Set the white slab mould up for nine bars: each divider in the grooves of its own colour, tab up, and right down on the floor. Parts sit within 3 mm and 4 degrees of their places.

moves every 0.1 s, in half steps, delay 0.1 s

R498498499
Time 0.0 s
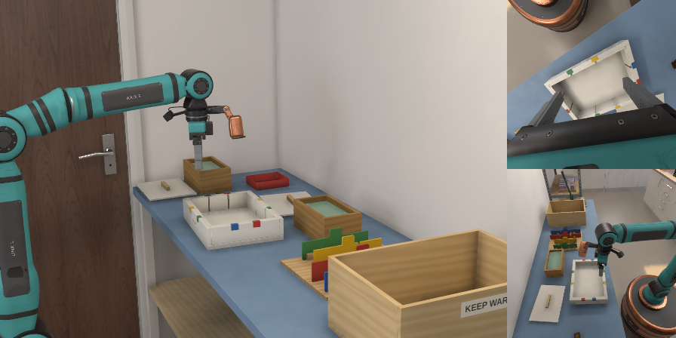C514 R458620753500600500493500600110

B505498500
B517493500
B531488499
B539485499
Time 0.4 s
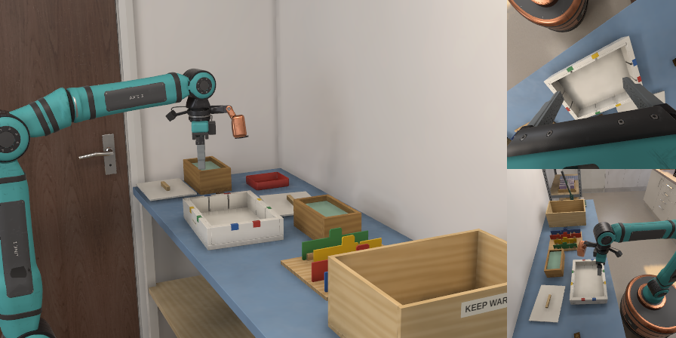C514 R467620750500600500493500600110

B538485499
B527489500
R492494498 B512495500
hold
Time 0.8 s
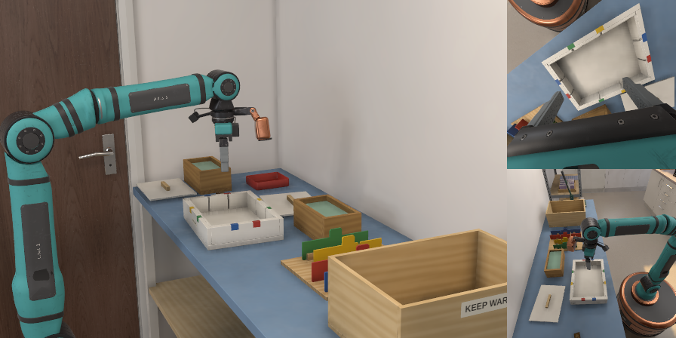C514 R477620746499600500493500600110

hold
hold
hold
hold
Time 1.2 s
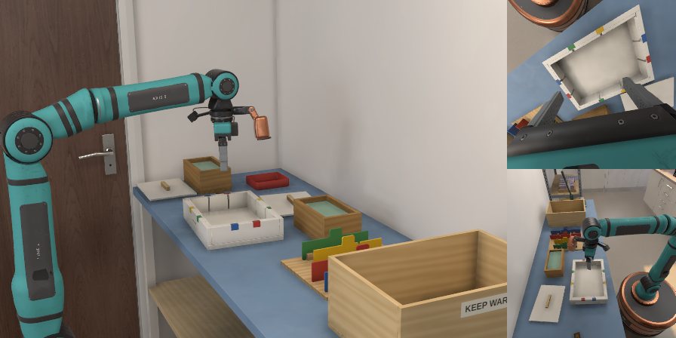C514 R477620747500600500493500600110

hold
R519500478500498500460
R542504456500496500460
R569508429500494500460
R587510411500492500460
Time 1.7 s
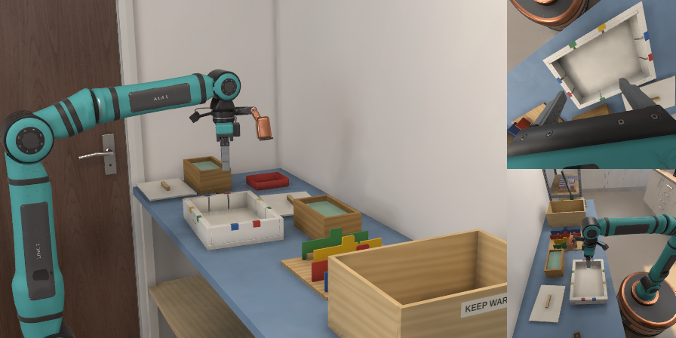C514 R480620743500600500492500600076

R596512401500490500460
R599512396500490500479
R600512394501490498500
R600512394499488498500
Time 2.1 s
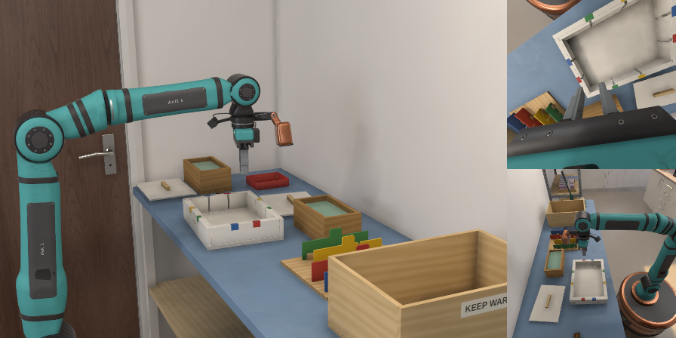C514 R495623728499600501487499599027

R602514394499488498500
R602514394498488499500
R604516395498488499500
R602516394498486499500
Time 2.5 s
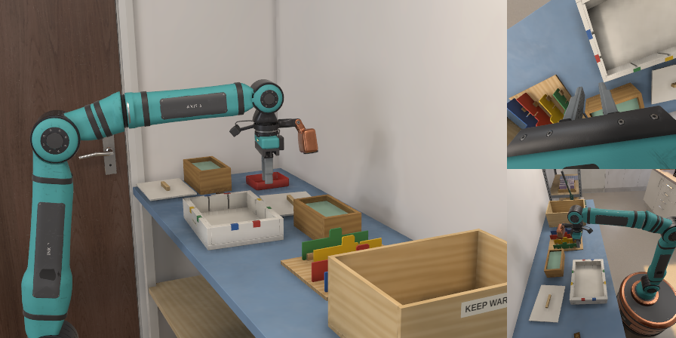C514 R512625712500600501481499598027

R602518394499486498500
R601518396501486498500
R601520396500488500500
R601520396500488500500
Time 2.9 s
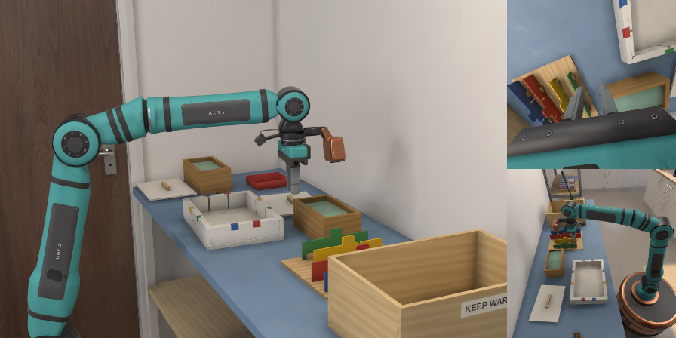C514 R528628695500600501473499596027

R601522396498488499500
R601524398499488498500
R599528398499490498500
R598532400498490499500
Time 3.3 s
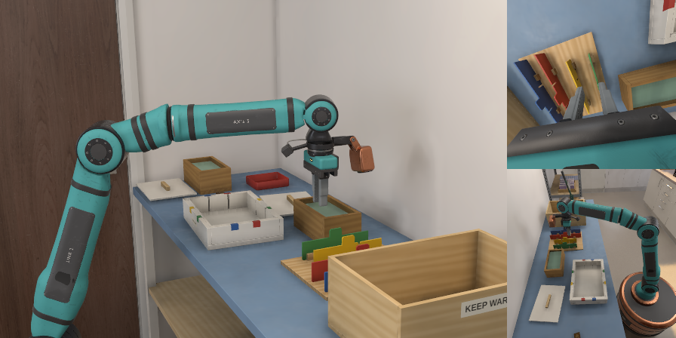C514 R545632679500600501467499594027

R595538403498490499500
R589542411500492500500
R569542429500494500500
R549538448
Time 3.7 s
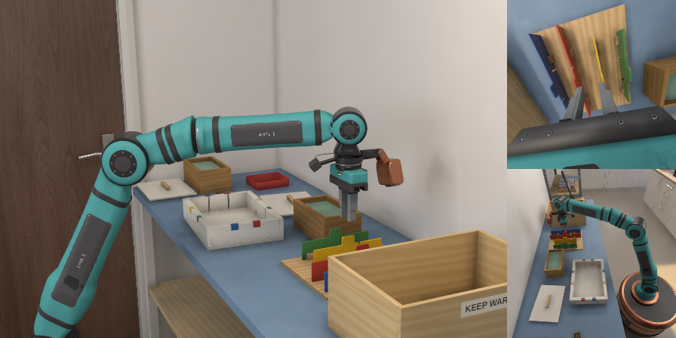C514 R560638664500600501462499593027

R527532471
R512524487499498498500
R503516497
R500508500
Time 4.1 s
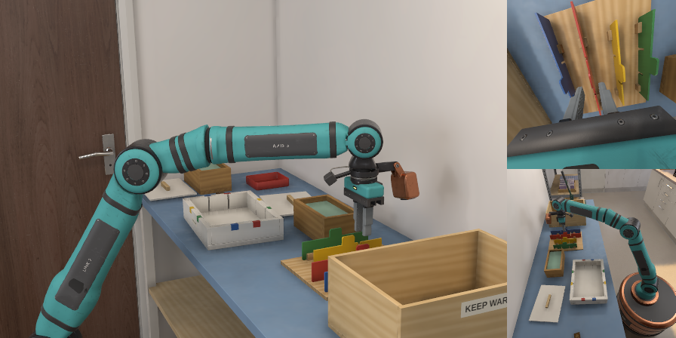C514 R565644659500600500461500592027

R498504501
hold
hold
hold
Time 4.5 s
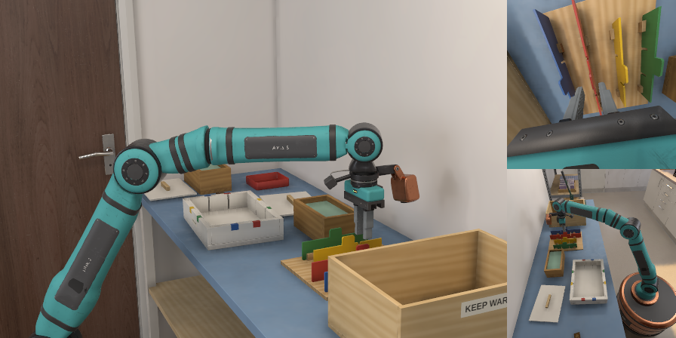C514 R565645659500600500461500592027

hold
hold
R498494501
R497494503
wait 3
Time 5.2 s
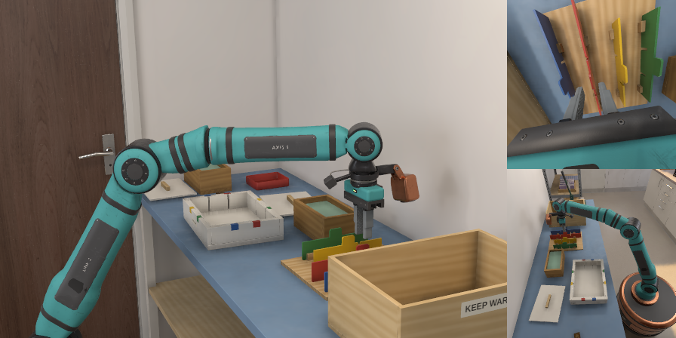C514 R565644659500600500461500592027

hold
R498522501
R495548503
R495574503
R495582503
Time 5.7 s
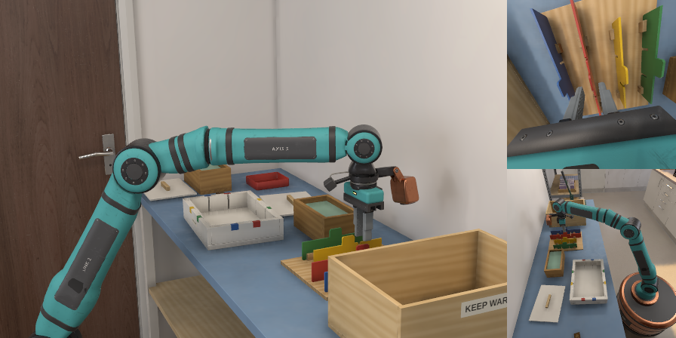C514 R565649659500600500461500592027

R498570501
R498554501
R498532501
R498518501
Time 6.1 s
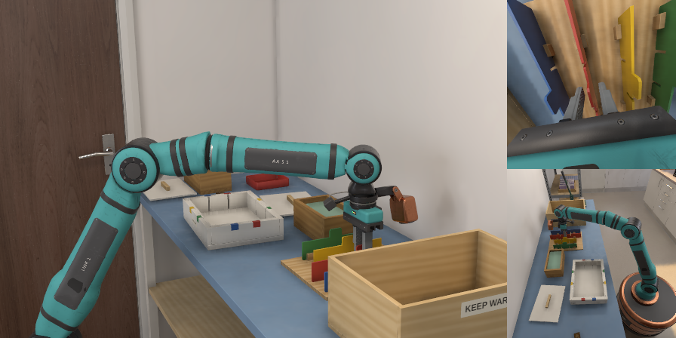C514 R564660659500600500461500592027

hold
hold
hold
hold
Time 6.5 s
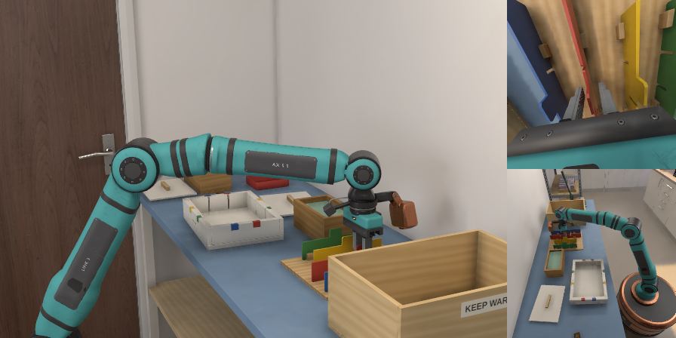C514 R564662659500600500461500592027

R498498501500500500473
hold
hold
hold
R498480501
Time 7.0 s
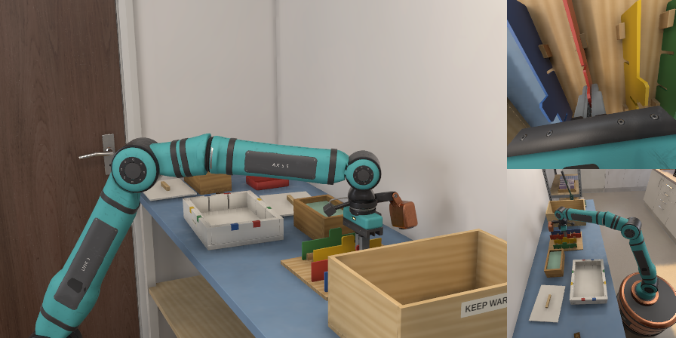C514 R564662659500600500461500592003

R498452501
R497414503500502500500
R494380507
R480372525500510500500
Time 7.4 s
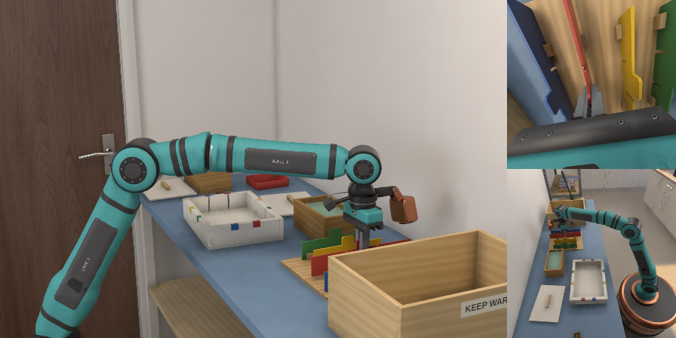C514 R564654659500600500461500592003

R457382554500520500500
R434408583500532500500
R416434602500542500500
R408460615500550500500
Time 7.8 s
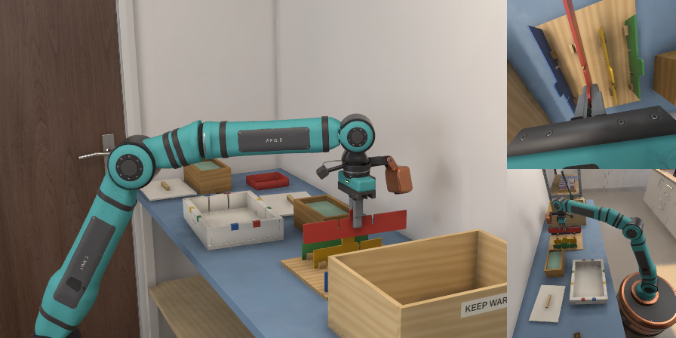C514 R558637667501600500472500596003

R404476620501554498500
R402486621501558498500
R402492621501562498500
R400496621501564498500
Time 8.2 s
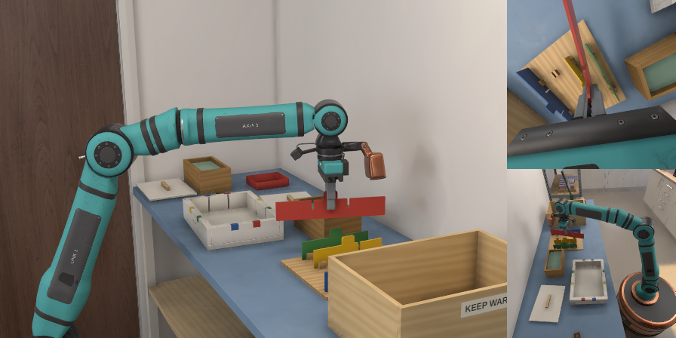C514 R543633686501600500502500600003

R402498621501566498500
R402496621501566498500
R402496621500566500500
R402496621500566500500
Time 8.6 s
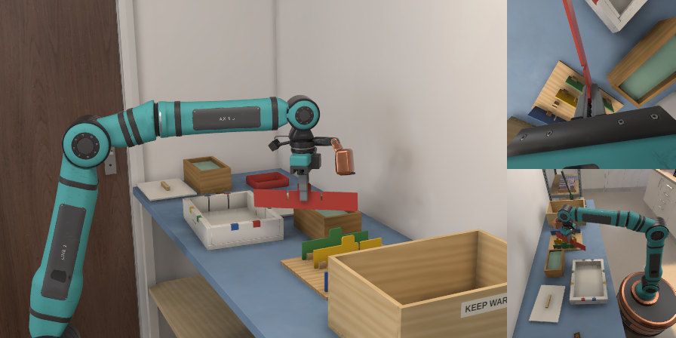C514 R528633705502600499537500593003

R402498621500566500500
R400498619501566498500
R400498619501564498500
R400498619500562500500
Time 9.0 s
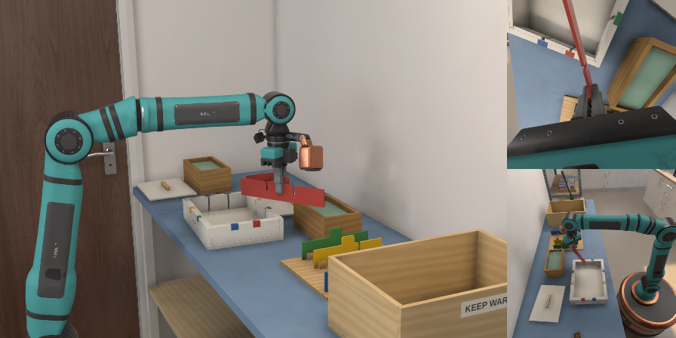C514 R513633725503600498568500574003

R402502619500560500500
R405508618500556500500
R406514614500550500500
R417520599502542501500
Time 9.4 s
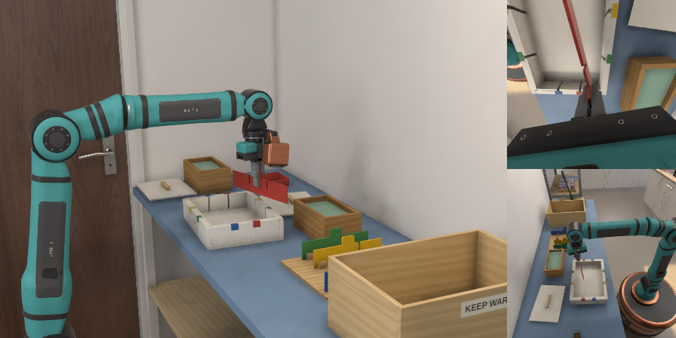C514 R498634744503600496588500548003

R436526577502532501500
R456526550502520501500
R476524526
R488516511
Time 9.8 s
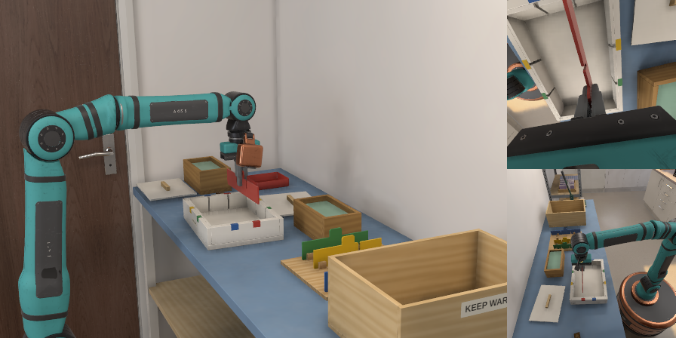C514 R488638756502600496595499532003

R496512501
hold
R499502498
hold
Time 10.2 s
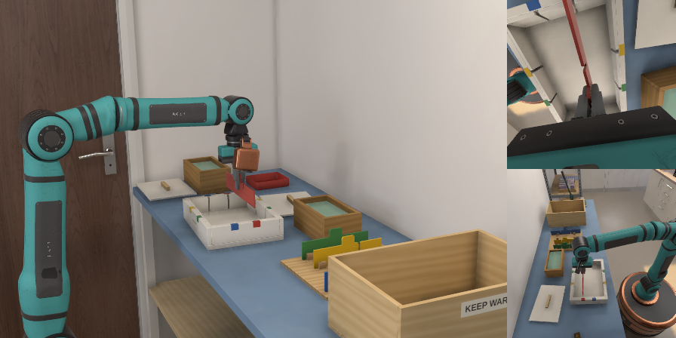C514 R487641757502600496595500531003

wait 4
R499496496
hold
hold
hold
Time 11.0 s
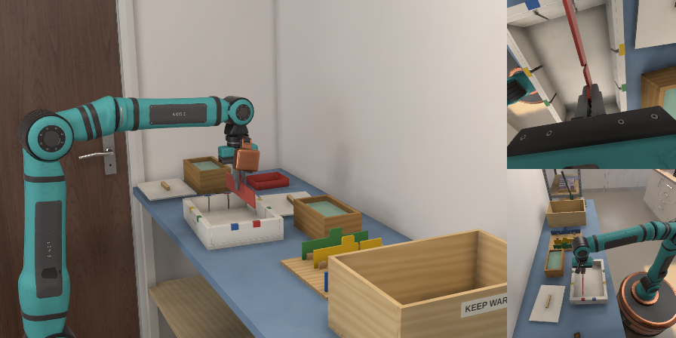C514 R487641756502600496595500531003

hold
R499508496
R500520494
R500528494
R499528496
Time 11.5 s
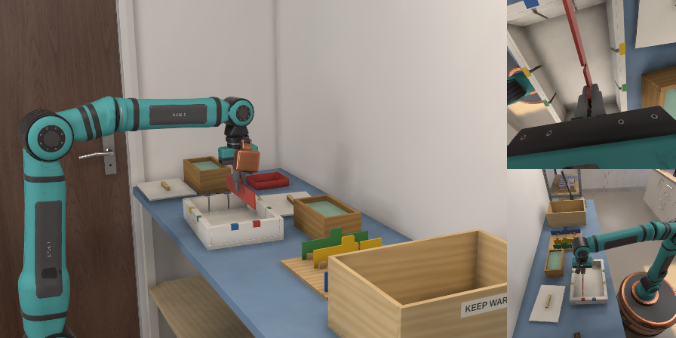C514 R488643756502600496595500531003

R499526498
R499520498
R498514501
R497510503
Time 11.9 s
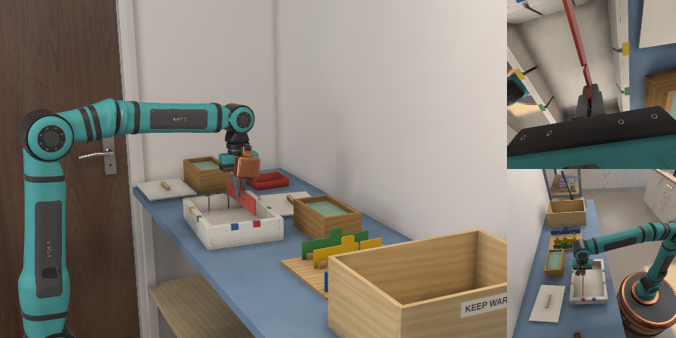C514 R488647756502600496595500531003

R495508503
R496508501502502501500
R499512498504502501500
R499518496506500502500
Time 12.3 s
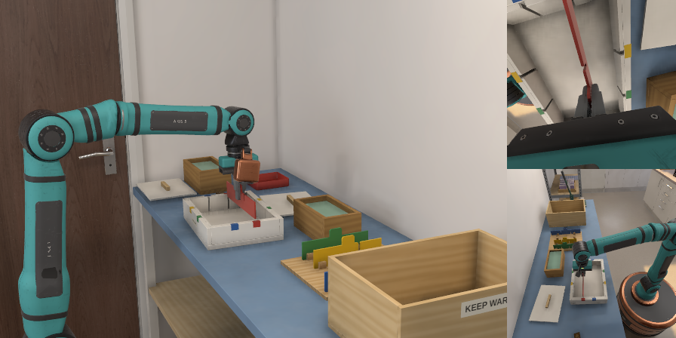C514 R487649756501600497595500531003

R499528496
R499536496504500501500
R499542496
R499542496
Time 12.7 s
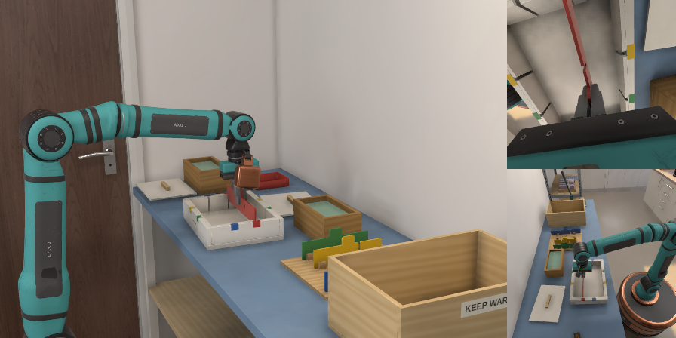C514 R487654756500600499595500531003

R499536496
R497528495
R499516498
R499508498
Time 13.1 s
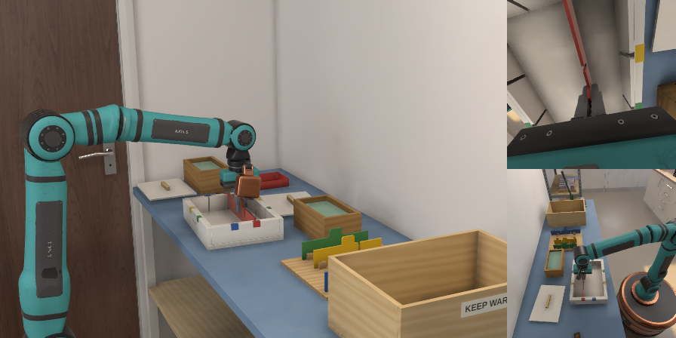C514 R487660756500600500595500531003

hold
hold
hold
R499498496498500499524
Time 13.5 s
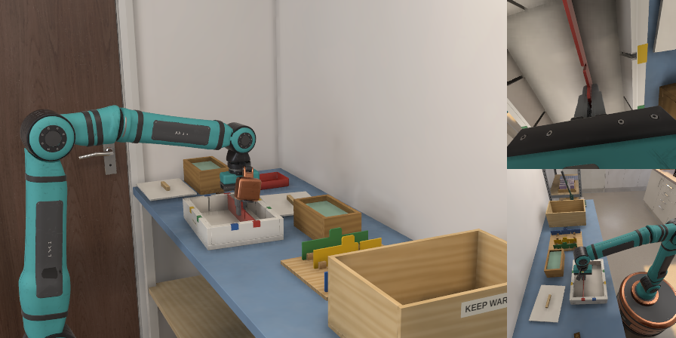C514 R488661756500600500595500531003

hold
hold
R498496499500500500500
R496492499
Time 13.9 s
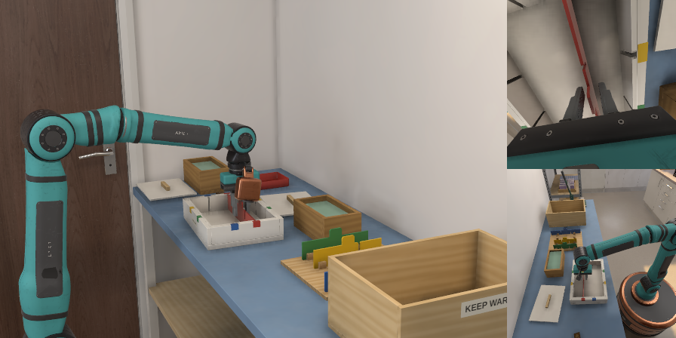C514 R488661756500600499595500531027

R498468499
R499436496
R508404486500504500500
R522390469500510500500
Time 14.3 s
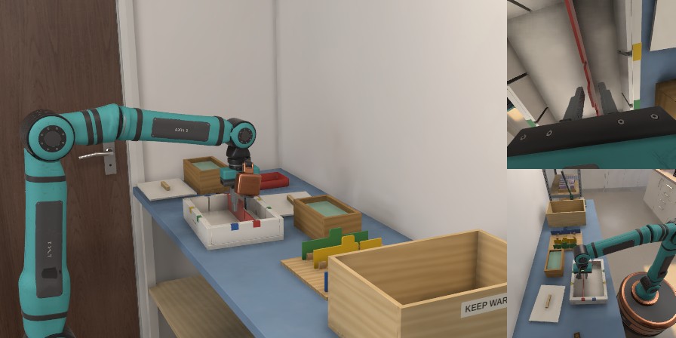C514 R488653755500600499595500531027

R546402443500524500500
R567426420500534500500
R582452405500544500500
R586470398500548500500
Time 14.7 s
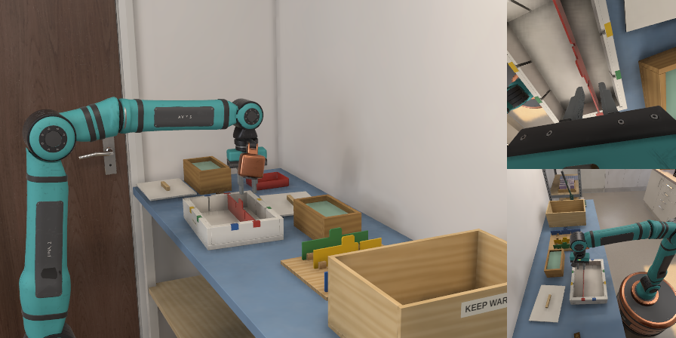C514 R497640745500600500599500515027

R584484400500552500500
R579492400500552500500
R578496404500552500500
R577498408500552500500
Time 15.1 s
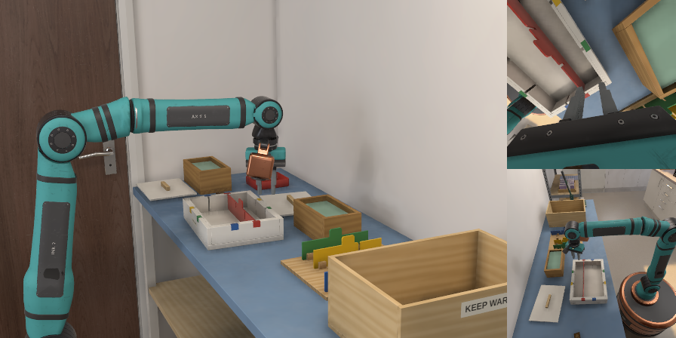C514 R510639730499600500599501487027

R575496409498552499500
R574498411498552499500
R572498413498552499500
R573498413501552498500
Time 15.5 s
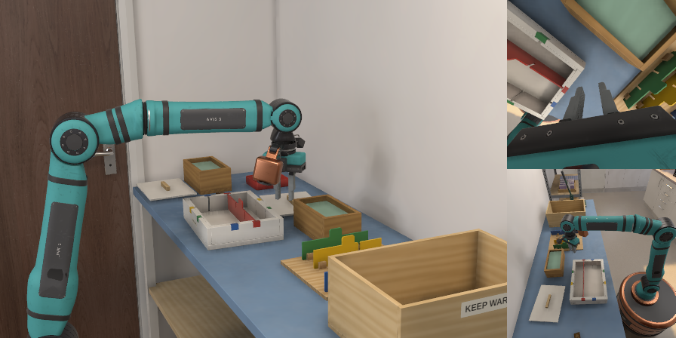C514 R522638716499600500592501460027

R573498413501552498500
R574498411501552498500
R575500409500552500500
R577500408498552499500
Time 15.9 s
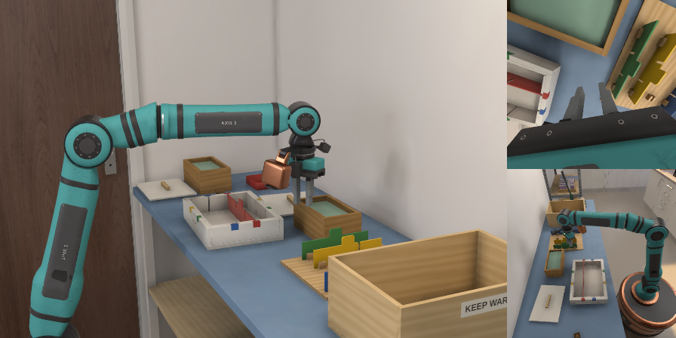C514 R536638700500600501574501433027

R580502405498550499500
R583504401498550499500
R584508400500548500500
R581514403500546500500
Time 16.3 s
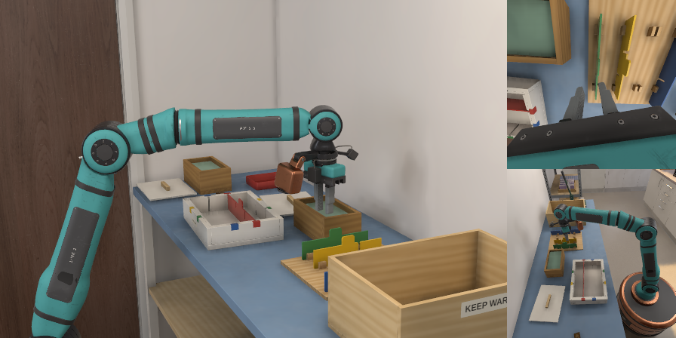C514 R547639687500600500556500417027

R569518416500538500500
R552522436501528498500
R530520461
R514518481
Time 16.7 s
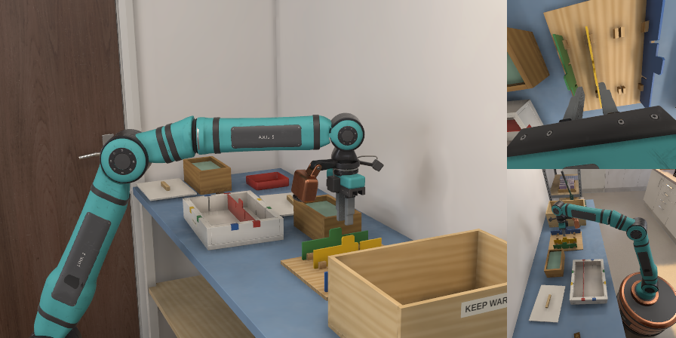C514 R557643675500600501540501408027

R504514495498502499500
R500510500
hold
hold
